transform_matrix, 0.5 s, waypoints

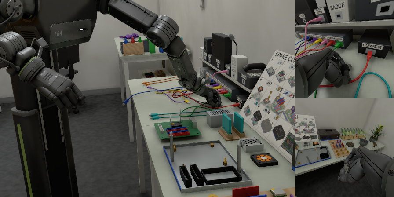R 423 -301 262, 4 50 -87, 100 -9 0, 8, tips 15 25 91, 15 55 92, 5 36 62, -8 34 56, -18 33 50. L 447 521 1, 51 0 -86, 1 -100 0, 8, tips 14 -25 91, 15 -53 92, 6 -37 57, -9 -34 50, -19 -34 45. Base. Camera 1022 -859 519, -54 78 -30, 83 55 -6
right matrix: 0.079 0.996 0.043 0.423 0.861 -0.090 0.500 -0.301 0.502 -0.002 -0.865 0.262; gripper: 0.008; thumb: 0.015 0.025 0.091; index: 0.015 0.055 0.092; middle: 0.005 0.036 0.062; ring: -0.008 0.034 0.056; little: -0.018 0.033 0.050
left matrix: 0.859 0.007 0.511 0.447 0.005 -1.000 0.004 0.521 0.511 0.000 -0.859 0.001; gripper: 0.008; thumb: 0.014 -0.025 0.091; index: 0.015 -0.053 0.092; middle: 0.006 -0.037 0.057; ring: -0.009 -0.034 0.050; little: -0.019 -0.034 0.045
base: 0.000 0.000 0.000

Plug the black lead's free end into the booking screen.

right matrix: 0.080 0.996 0.043 0.423 0.861 -0.090 0.500 -0.301 0.502 -0.003 -0.865 0.262; index: 0.015 0.054 0.092; little: -0.018 0.032 0.050
left matrix: 0.859 0.007 0.512 0.447 0.007 -1.000 0.003 0.521 0.512 0.001 -0.859 0.001; gripper: 0.015; thumb: 0.014 -0.020 0.090; index: 0.014 -0.059 0.091; middle: 0.006 -0.036 0.063; ring: -0.009 -0.034 0.056; little: -0.017 -0.033 0.050
